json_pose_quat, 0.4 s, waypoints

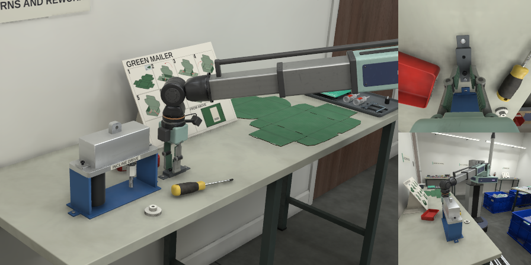R 508 -629 808, 0 0 -100, 0 100 0, 22. Camera 1678 520 1581, -69 -62 -38, -68 73 5
{"arm": {"position": [0.508, -0.629, 0.808], "rotation": [0.002, -0.001, -1.000, -0.001], "gripper": 0.022}}

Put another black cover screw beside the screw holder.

{"arm": {"position": [0.508, -0.629, 0.814], "rotation": [0.001, -0.001, -1.000, 0.000]}}
